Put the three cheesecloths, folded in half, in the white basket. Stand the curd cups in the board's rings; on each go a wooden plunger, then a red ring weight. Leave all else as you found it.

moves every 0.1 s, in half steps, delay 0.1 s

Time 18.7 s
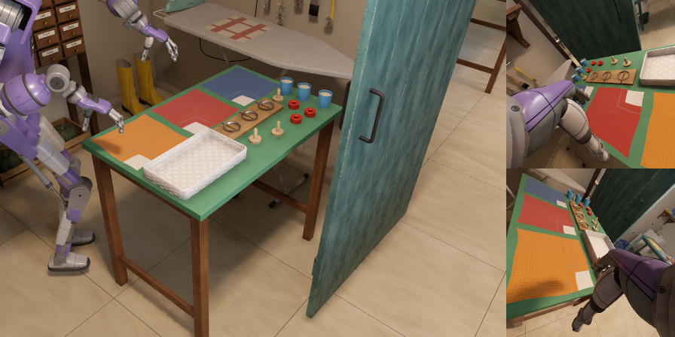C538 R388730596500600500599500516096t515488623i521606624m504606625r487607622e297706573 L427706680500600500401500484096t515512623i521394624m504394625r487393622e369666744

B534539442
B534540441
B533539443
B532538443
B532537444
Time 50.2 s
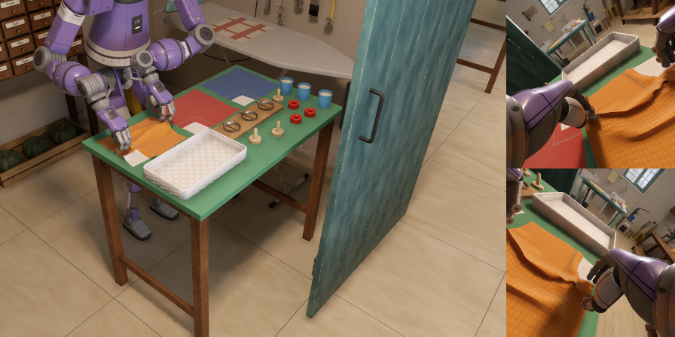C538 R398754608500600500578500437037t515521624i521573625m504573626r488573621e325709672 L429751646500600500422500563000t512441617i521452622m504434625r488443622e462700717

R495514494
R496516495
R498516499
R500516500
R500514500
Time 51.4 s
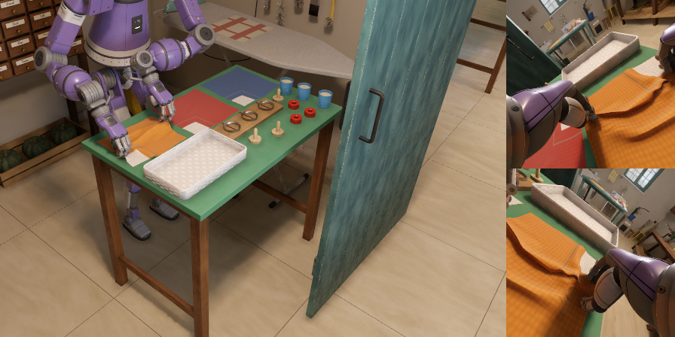C538 R397760606500600500578500437037t515521624i521573625m504573626r488573621e325710673 L429751646500600500422500563000t512441617i521452622m504434625r488443622e462700717

Ri500496500m500494499r500496500
Rt500503500i500496500m500495500r500496500
Ri500496500m500496500r500496500
Rt500503500i500496500m500496500r500496500
Rt500503500i500496500m500495500r500496500
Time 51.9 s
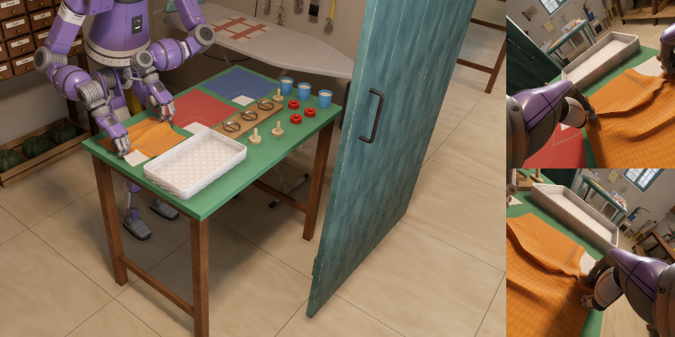C538 R397760606500600500578500437025t515525624i521566625m504565625r488567621e325710673 L429751646500600500422500563000t512441617i521452622m504434625r488443622e462700717

Rt500503500i500496500r500496500
Rt500503500i500496500m500496500r500496500
Rt500503500i500496500m500495500r500496500
Rt500503500i500496500r499496500
Rt500504500i500496500m500495500r499496500
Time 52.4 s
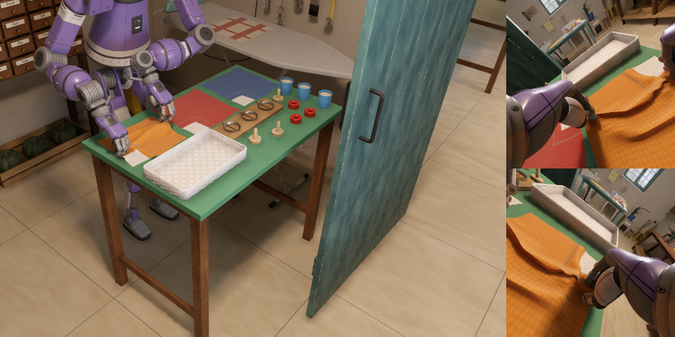C538 R397760606500600500578500437015t515529624i521560625m504558625r488561621e325710673 L429751646500600500422500563000t512441617i521452622m504434625r488443622e462700717

Rt500504500i500496500m500495500r500496500
Rt500504500i500495500m500495500r500495500
Rt500504500i500495500m500495500r500495500
Rt500504500i500495500m500495500r500495500
Rt500504501i500495500m500495500r500495500
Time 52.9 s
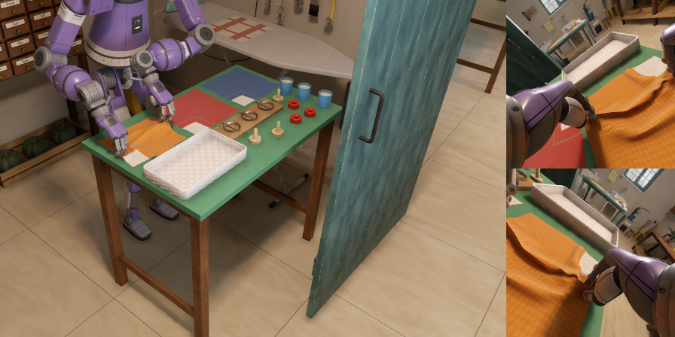C538 R397760606500600500578500437002t515535624i521554625m504551625r487554621e325710673 L429751646500600500422500563000t512441617i521452622m504434625r488443622e462700717

Rt500504500i500495499m500497500r500495500
Rt500506500i500495499r500496500
Rt500508499
Rt500504499i499498499m500498499
Rt501521492i498489495m501494496
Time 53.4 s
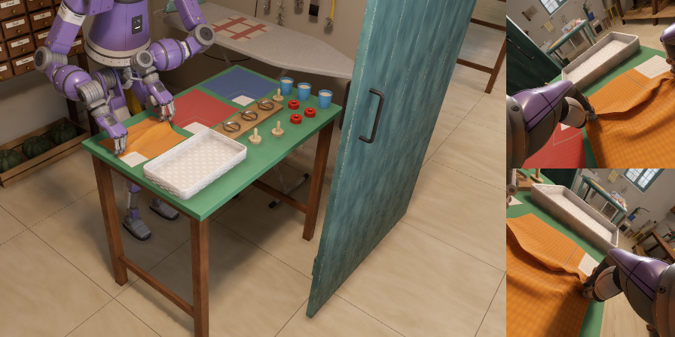C538 R397760606500600500578500437000t516537625i522550626m504548626r487548622e325710672 L429751646500600500422500563000t512441617i521452622m504434625r488443622e462700717

Rt503535483i497480491m501490494
Rt506545474i496475486m502487492
hold
hold
Rt505543475i496474486
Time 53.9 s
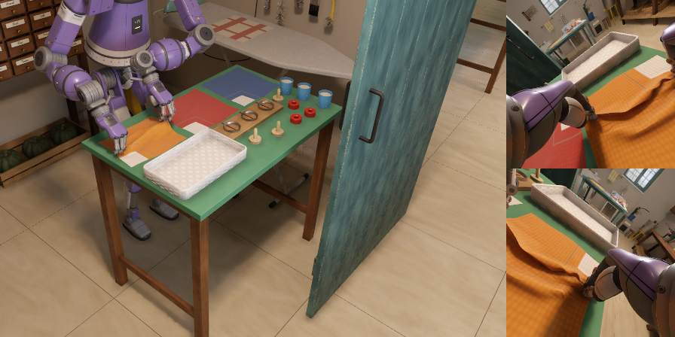C538 R397760606500600500578500437000t516539625i522550626m504545625r487547622e325710672 L429751646500600500422500563000t512441617i521452622m504434625r488443622e462700717

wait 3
R500498500
R500492500 L500498500
R500486500
R500484500498500499500 L501496498
R502482501
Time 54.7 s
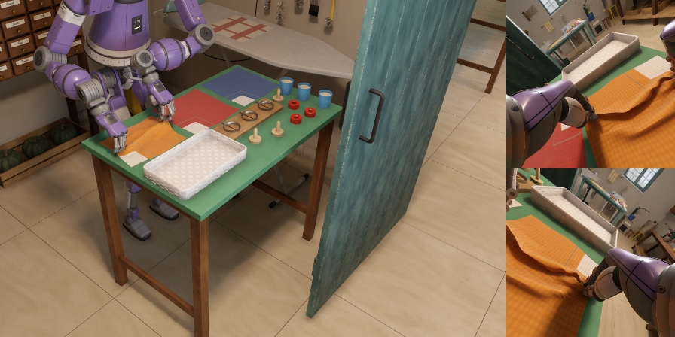C538 R397758607500600500578500437000t516539625i522551626m503545625r487547622e325709672 L429751646500600500422500563000t512441617i521452622m504434625r488443622e462700717

R502482501 L500496500
R500482500
R500482500 L500496500
R500482500
R500482500 L500496500502500501500
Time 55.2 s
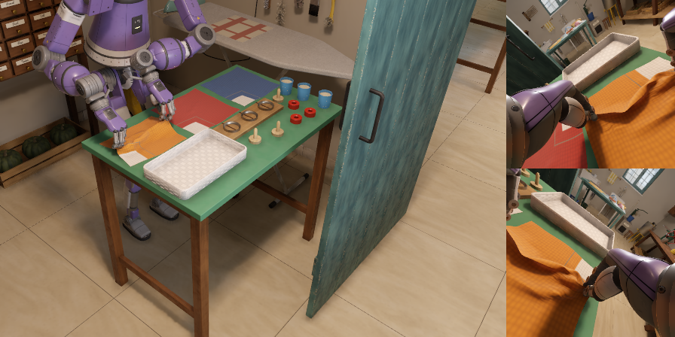C538 R398753607500600500578499437000t516539625i522551626m503545625r487547622e324709672 L429750646500600500422500562000t512441617i521452622m504434625r488443622e462699717

R500482500
R500486500 L500498500
R500488500 L500498500
R500492500
R500496500
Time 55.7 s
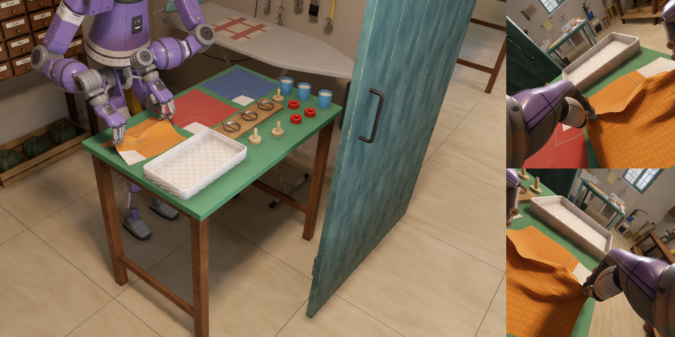C538 R398749607500600500578500437000t516539625i522551626m503545625r487547622e323708671 L429749646499600500422499562000t512441617i521452622m504434625r488443622e463699717

hold
hold
R500498500 L500498500
R500492500 L500490500
R500482497 L502482501
R500474497 L504474501
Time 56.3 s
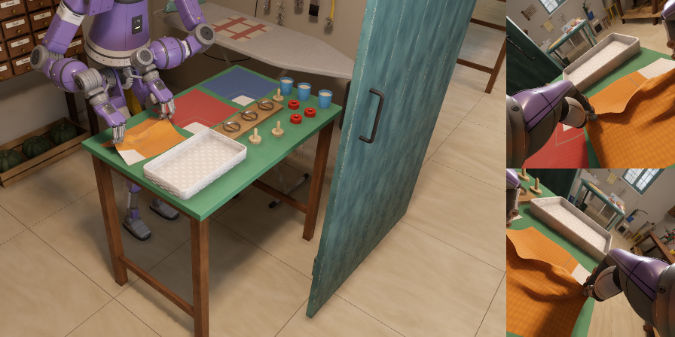C538 R398749607500600500578500437000t516539625i522551626m503545625r487547622e323708670 L429749646499600500422499562000t512441617i521452622m504434625r488443622e463699717

R502466497 L507468500501500498500
R504466495 L507466500e511486491
R506468495 L507468500e511484491
R506470495 L508472499
R506472495502498501500 L510474497
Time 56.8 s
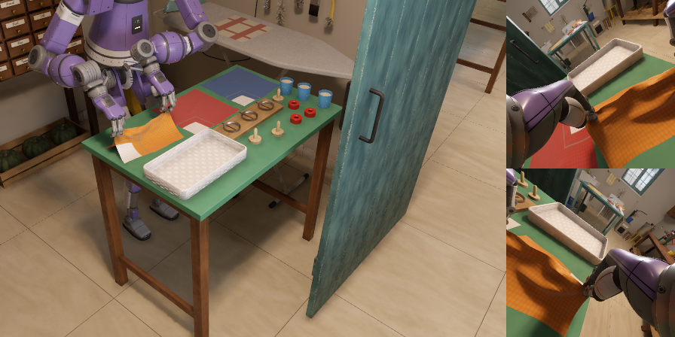C538 R398740606500600500578499437000t516539625i522551626m503545625r487547622e323707667 L431740647500600500422500563000t512441617i521452622m504434625r488443622e465696715

R508476493 L510476497
R511478491500500500500 L514478495498500499500
R514480491e516504485 L518480493
R515480489e519504481 L520480493
R519482487 L521480491
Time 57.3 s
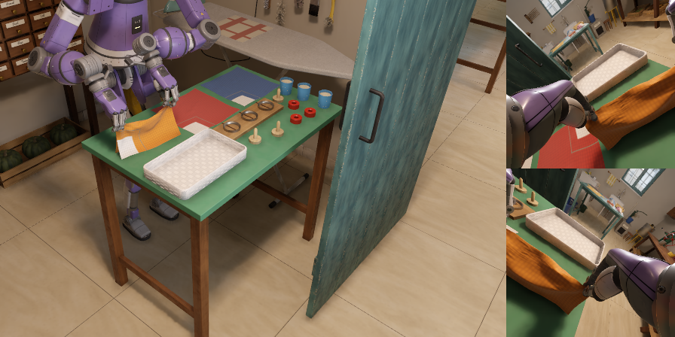C538 R401733604500600500578500438000t516539625i522551626m503545625r487547622e325706661 L434734645501600500422501563000t512441617i521452622m504434625r488443622e468694714

R523484485 L524484488
R526484484 L526484484
R527486483 L529486484
R527488483 L529488484
R526490484 L528490486
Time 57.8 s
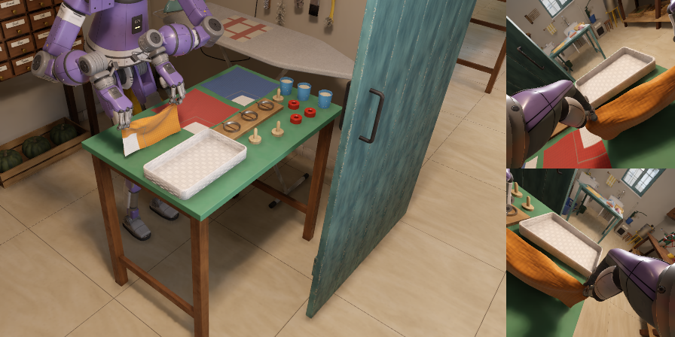C538 R406729600500600500578500438000t516539625i522551626m503545625r487547622e331706654 L440729642500600500422500563000t512441617i521452622m504434625r488443622e471691714

R521494488 L520492490
R514496491 L516496492
R508498496
hold
hold
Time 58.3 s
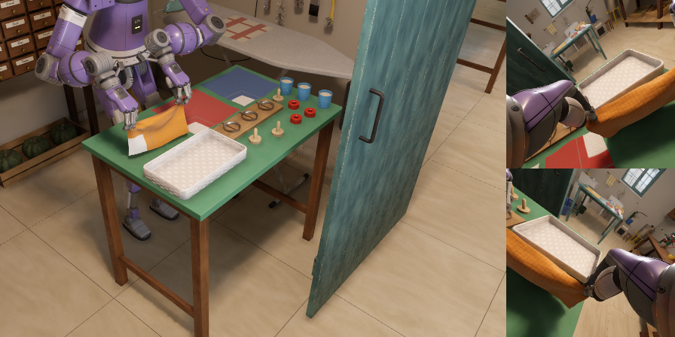C538 R412728597500600500578500438000t516539625i522551626m503545625r487547622e335706649 L446727639500600500422500562000t512441617i521452622m504434625r488443622e473689714

hold
hold
hold
hold
hold
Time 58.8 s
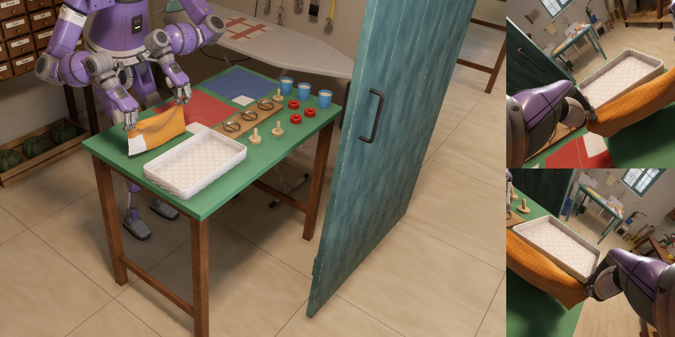C538 R412728597500600500578500438000t516539625i522551626m503545625r487547622e335706649 L446727639501600500422501563000t512441617i521452622m504434625r488443622e473689714

hold
hold
hold
hold
hold
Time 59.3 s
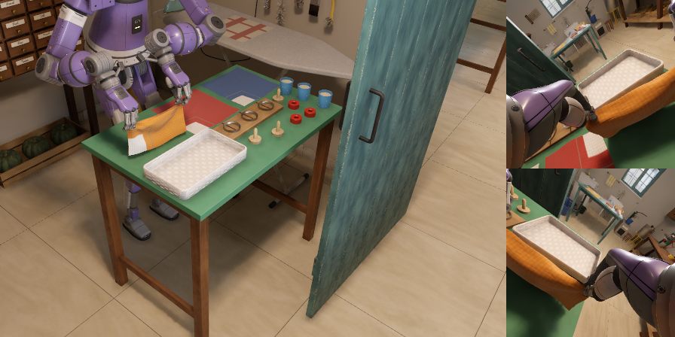C538 R412728597500600500578500438000t516539625i522551626m503545625r487547622e335706649 L446727639501600500422500563000t512441617i521452622m504434625r488443622e473689714

hold
R508500493 L506500495e506492495
R517500487 L514500491
R526500482 L523500485
R531498481 L527498483
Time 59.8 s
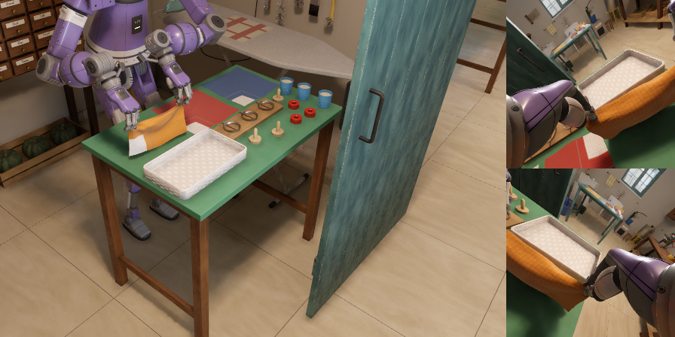C538 R413728596500600500578500438000t516539625i522551626m503545625r487547622e337707648 L447728639501600500422500563000t512441617i521452622m504434625r488443622e473688714

R533500479 L527500483
R533502479 L527502483
R531502478 L529502481
R531502478 L529502481
R533502479 L527502483
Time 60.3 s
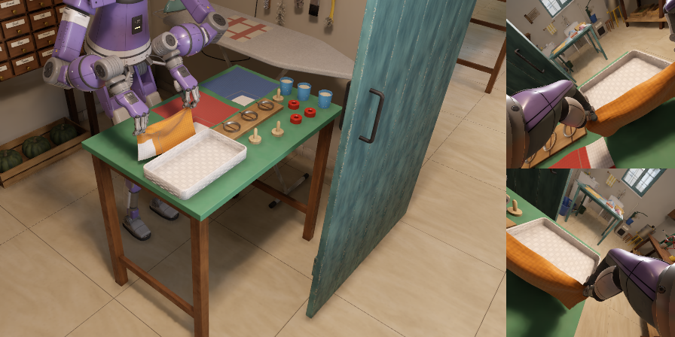C538 R422728590500600500578500438000t516539625i522551626m503545625r487547622e345706642 L454728633500600500422500563000t512441617i521452622m504434625r488443622e475686713

R533502479 L527504483
R531502478 L529504481
R528504478 L527504480
R527506480 L524506481497500500500
R527510480 L523508482496500502500e504492498
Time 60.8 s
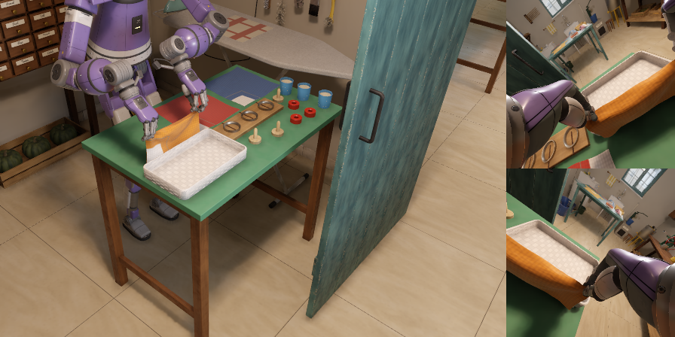C538 R430728584500600500578500438000t516539625i522551626m503545625r487547622e353705637 L462729628500600500422500562000t512441617i521452622m504434625r488443622e475685712

R527514480 L525514483494500501500
R527518480 L527518483493500500500
R526522482 L526524482494500501500
R526524482 L526524482494500501500
R525526479 L525526483493500500500i498514493
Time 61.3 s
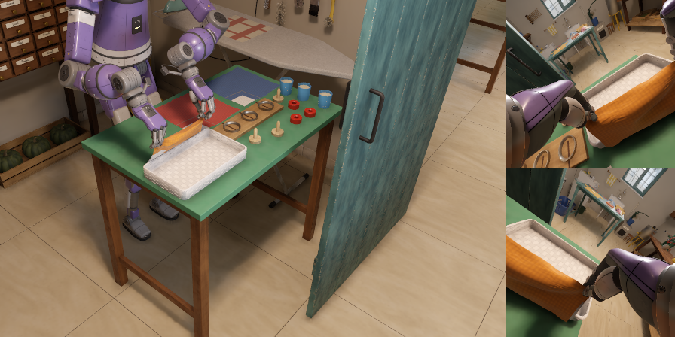C538 R437733578500600500578500438000t516539625i522551626m503545625r487547622e361704635 L469733623499600496422502562000t512441617i521452622m504434625r488443622e475684712

R524526481 L525526483493500500500
R524522481 L525524483493500502500
R524522481498502499500 L523522482493500502500
R524524481 L523524482493500500500
R525524483 L523524482493500500500
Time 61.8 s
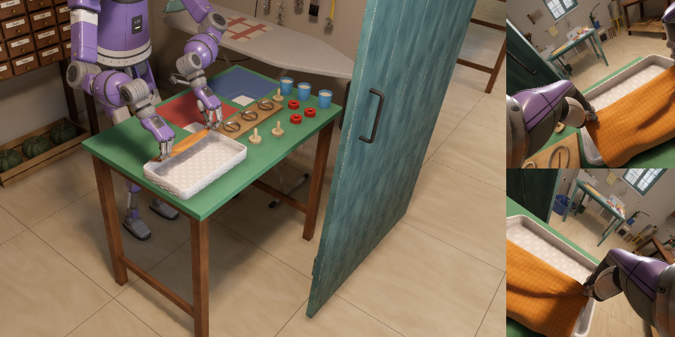C538 R443739573500600500578500438000t516539625i522551626m503545625r487547622e368703634 L475739619498600491422505562000t513441617i521453622m504434625r488443622e474686712

R523524482 L525524483493500500500
R523524482 L525524483492500501500
R523524482 L523524482492500501500
R523524482 L523524482494500501500e492496487
R524524481 L523524482494502501500e495488484
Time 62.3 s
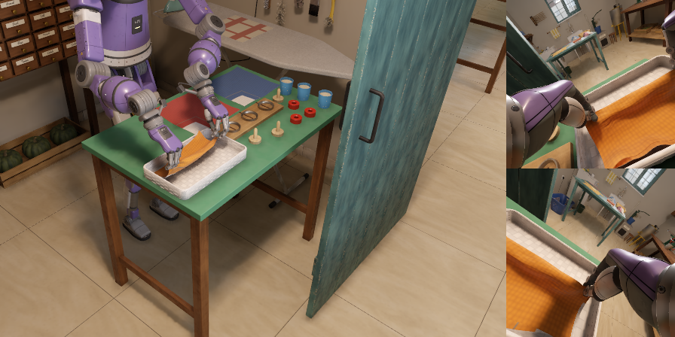C538 R450746568500600500578500437000t516539625i522551626m503545625r487547622e376701632 L481746613498599484422508562000t513441617i521453622m504434625r488443622e471687711

R523524482 L525524483493500500500e493486482
R523522482 L525522483493500500500
R523524482 L525524483
R522522484 L522522484497500500500
R519520484 L519520484496500499500
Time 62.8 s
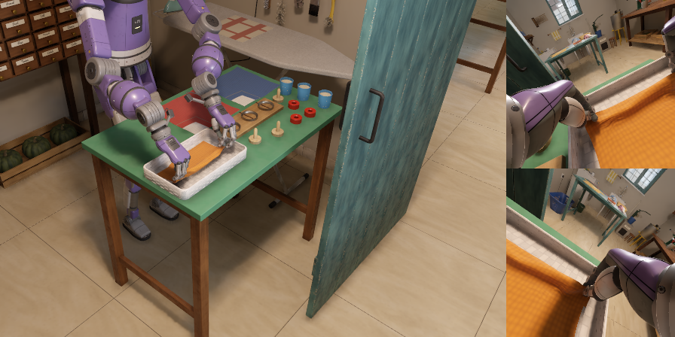C538 R456752564500600500578500437000t516539625i522551626m503545625r487547622e386696630 L487752609497598479422511562000t513441617i521453622m504434625r488443622e468685706

R515516489 L514516488496500499500
R511510491 L510512493497500500500
hold
hold
hold
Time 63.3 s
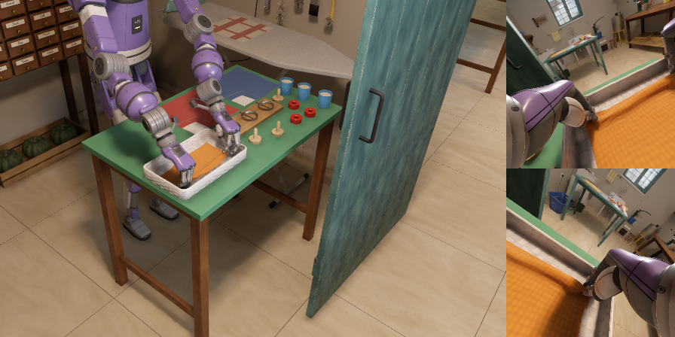C538 R460756560500600500578500437000t516539625i522551626m503545625r487547622e393691629 L491756605496597476423512562000t513441617i521453622m504434625r488443622e461684701

hold
Rt504538479i497477488m502492495r500502500 Lt507484489i498510494m501509496r500499500
Rt501519491i498493496m501504499r500509501 Lt504503500i499499499m501505498r500495500
Rt499495498i500512500m500518501r500516501 Lt502526506i499485503m500499500r500491500
Rt499485500i500517500m501521501r499521502 Lt502529507i499479504m500497501r500491499
Rt499482501i500517500m501519501r500513500 Lt503537507i501480504m500495501r500492500
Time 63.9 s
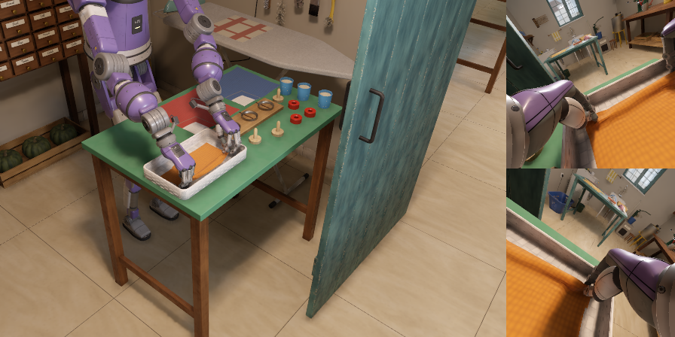C538 R460756560500600500578500437000t516541623i521554626m503551624r487555622e393691629 L491756605497597476423512562000t513443617i522452621m504436624r488439622e461684701

Rt500487501i500510499m501510500r500507499 Lt503523505i500486503m500497501
Rt500496500i500502499m501507500 Lt500509501m500499500r500498500
Ri500499500m500505501 Li499499500
R501494498t500501500 L501494498t500499500
R500484500 L500484500
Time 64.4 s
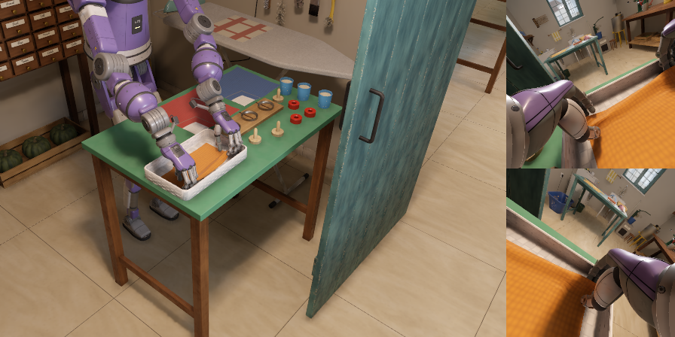C538 R460756560500600500578499437029t515524624i521569625m505569625r487569622e393691629 L491756605497597476422512562029t515476624i521432626m504431625r487431622e461684701

R499474502 L500472500
R499466502502500501500m500498500 L499462502
R499460502 L496458502502500501500
R497460500 L496460502504500501500e530484510
R494464505m500499500 L494464505507500500500e528474503
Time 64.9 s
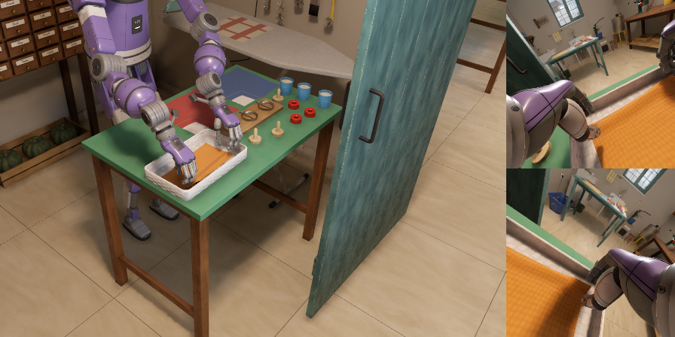C538 R460750560500600500578500437029t515525624i521568626m504570626r487569622e390692628 L491750606497597476422512562029t515475624i521432625m504431625r487431621e468683704

R493468510 L491468509511500498500e521472498
R491466516 L489466512514500498500
R486470522 L487470515516500499500
R483472527 L484470518514498498500
R482472531 L481472523514498498500
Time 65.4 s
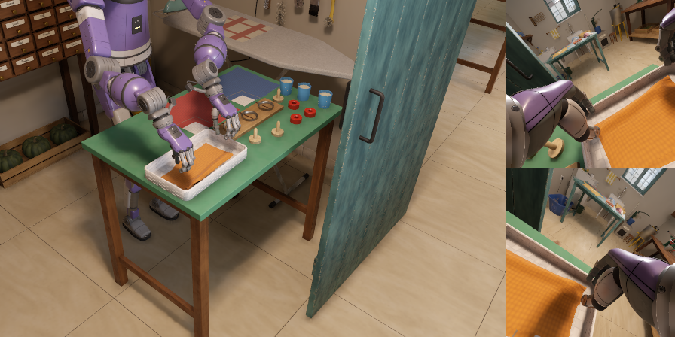C538 R458740564500600500578500437028t515525624i521568626m504569626r487569622e385695629 L489740609498599487422507563029t515475624i521432625m504431625r487431621e473677705

R481476533 L481474526513500499500
R481478533 L482478524513500499500
R482484531 L482484521511500498500
R487488525 L485490517508500499500
R491494516 L492494511
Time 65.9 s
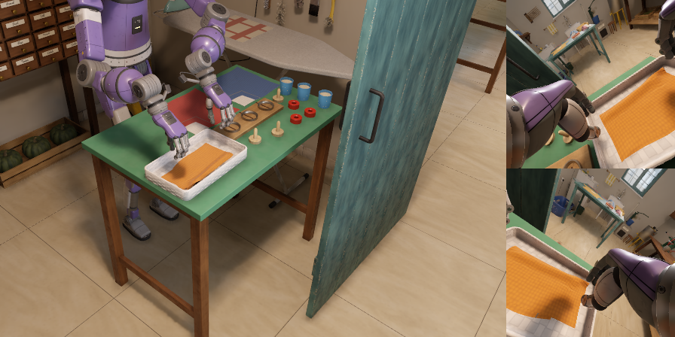C538 R453733572500600500578500437028t515525624i521568626m504569626r487569622e376700632 L484733615500600498422501562029t515475624i521432625m504431625r487431621e477674706

L499496504503500500500
hold
L498500499
hold
R501500508t500494500i500506500m500506500r501506500 L500500510t500506500i500494500m500494500r500493500
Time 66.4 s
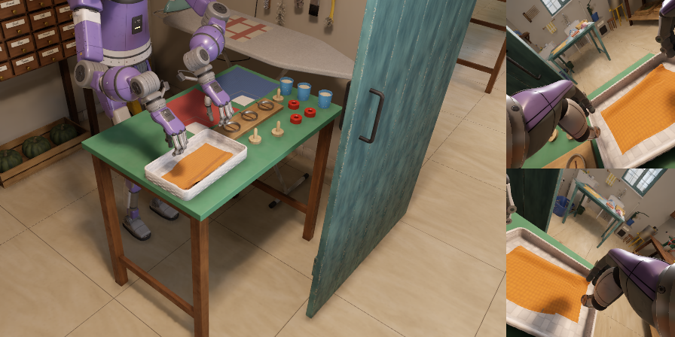C538 R452733574500600500578500437028t515525624i521568626m504569626r487569622e375701632 L483732617500600500422500562029t515475624i521432625m504431625r487431621e477674706

R501500526t500488500i500511500m500511500r501511500 L504500525t500512500i500488500m500488500r500488500
R503500547i500511500m500511500r500511500 L507502545e533502539
R504500562m500506500 L507502562m500494500e541502552
R502502571 L505502571t500502500e542504561
R500504574 L503502574
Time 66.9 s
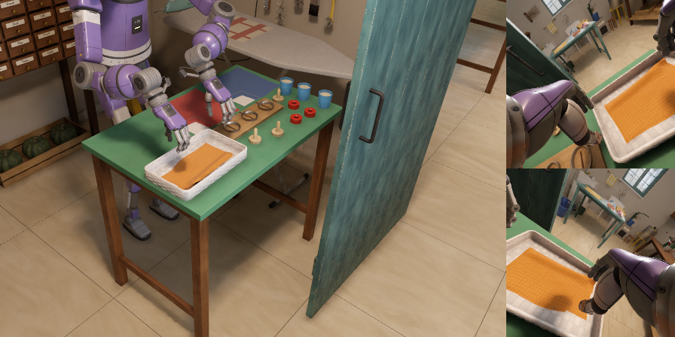C538 R452732581500600500578500437049t515515624i521579626m504579626r488580622e373705636 L484733624501600500422500562050t515486624i521421625m504420625r487420621e483674714

R500504572500498500500 L502504571
R498502570 L504504570
R498504573 L502504571500500503500
R498504570 L501504570
R495506571 L499506569e521498560
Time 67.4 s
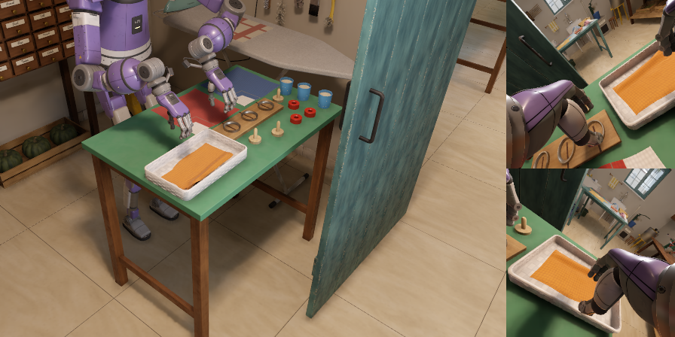C538 R452733603500600500578499438052t515513624i521580626m504580626r487581622e368711645 L485733645500600500422500562052t515487624i521420625m504420625r487420621e492677731

R495506568 L499506566
R494506570 L496506569
R492506569 L495508568
R492506569 L495508568
R490510567 L493510567
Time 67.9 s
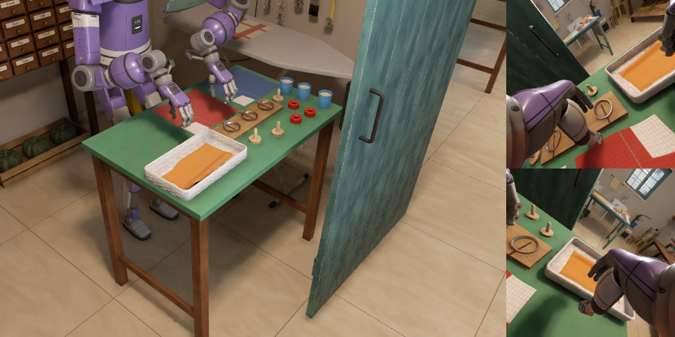C538 R451735621500600500578500438052t515513624i521580626m504580626r487581622e365716654 L484735664500600500422500562052t515487624i521420625m504420625r487420621e497677748

R488514571 L492514571e505496561
R488518571 L492518569e502494558
R486524574 L490524572
R485526571 L489526569
R485532568 L488530568
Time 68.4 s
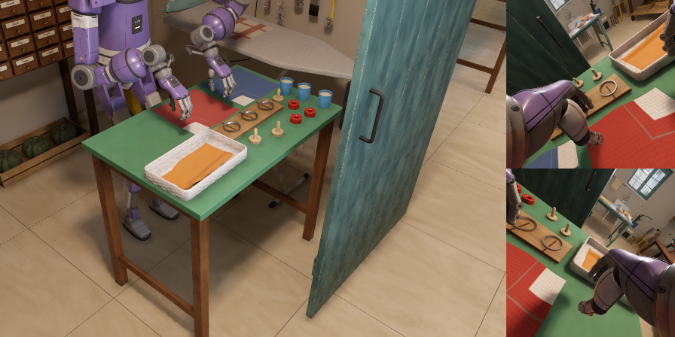C538 R448739640500600500578500438052t515513624i521580626m504580626r487581622e360719666 L482739682500600499422500562052t515487624i521420625m504420625r487419621e497677764

R484532563 L486534564
R483536557 L486536557
R481540550 L483540550
R482544541 L483544540e489508525
R485546531502500501500 L485546531
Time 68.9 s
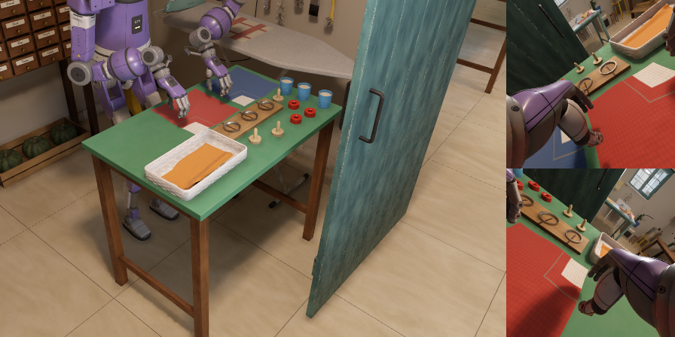C538 R444747655500600500578500438052t515513624i521580626m504580626r487581622e352720677 L479747697499600500422500562052t515487624i521420625m504420625r487419621e494678778

R488544523 L488544523502500501500
R491536516 L491536516
R494524508 L494522508
L498510503
hold
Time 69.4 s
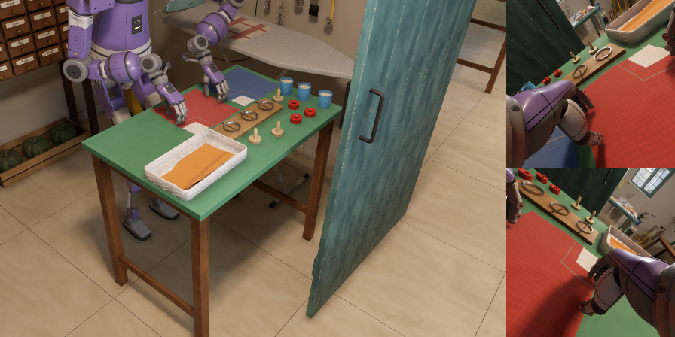C538 R440758663500600500578501438052t515513624i521580626m504580626r487581622e346719682 L475758704499600500422499562052t515487624i521420625m504420625r487419621e491681781

hold
hold
R500504500 L500504500
R500512500 L500514500
R500516500 L500518500
R500514500 L500514500
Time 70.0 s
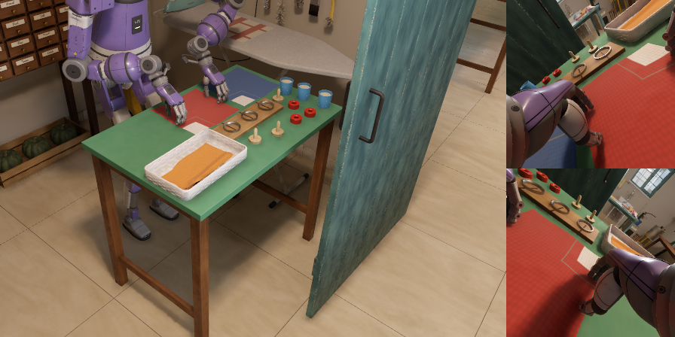C538 R440759663500600500578501438052t515513624i521580626m504580626r487581622e346719682 L475759704499600500422499562052t515487624i521420625m504420625r487419621e491682781

R500512500 L500508500
R499512502 L499510502
Rm500501500 Lm500499501
L499508502i500498500
R497510500 Lm500498501
R497508500m500502501
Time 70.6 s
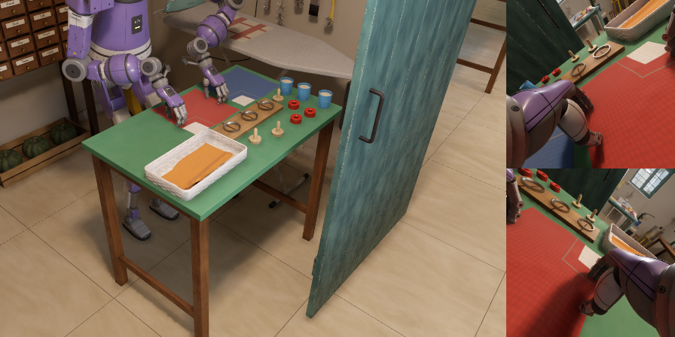C538 R440761662500600500578500438052t515513624i521580625m504580625r487581622e346719682 L475761704500600500422500562051t515486624i521420625m504420625r487419621e491683781

Li500498501
Rt501500501 L500506500m500498502
R500508500
hold
Lm501498501
Rt501499500
Li501497500m501497501
Rt500505500i500494500m500495501r500494500 Lt500494500i500505500m500505500r500505500
Rt500511500i500489500m500489500r500489500 L499508502502500501500t500489500i500511500m500511500r500511500
Rt500512500i500488500m500488500r500488500 Lt500488500i500512500m500512500r500512500
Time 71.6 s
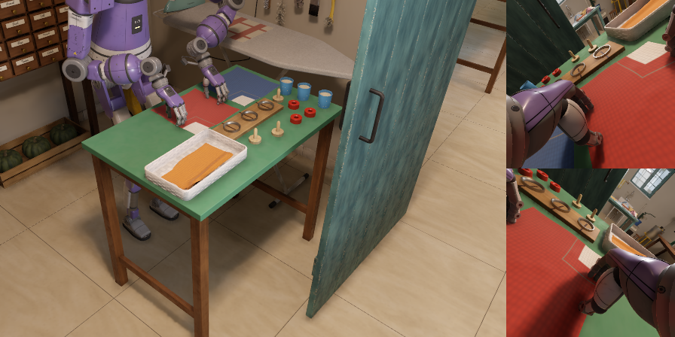C538 R440761662500600500578500438051t515514625i521580625m504580625r487581622e346719682 L475761704500600500422500562051t515486624i521421626m504420625r487420621e491683781

Rt500512500i500487500m500500499r500487500 Lt500489500i500514499m500506500r500512500
Rt501511498i500495499m500497499r500496500 L495508504500500503500t500496500i500505499m500501500r500505500
R497508500t503528493i500488496m500491498r500497500 Lt501486497i500515497m500504499r500504500
Rt505541484i499480492m500485496r500499500 L496510505t503472489i499524493m500511496r500503500
Rt505541483i499480492m500486496 Lt505463482i499527491m501515495
